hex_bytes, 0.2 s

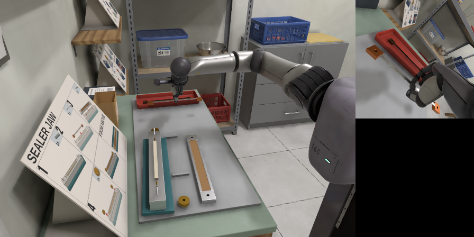R -13 472 948, 0 100 0, -6 0 100, 0, tips 15 31 90, 16 43 91, 5 37 58, -8 35 52. Base. Camera 544, -1 51 86, 100 1 0

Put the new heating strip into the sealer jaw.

83668B6F6805807A26FFF800800800800800800800800800800800800800800800
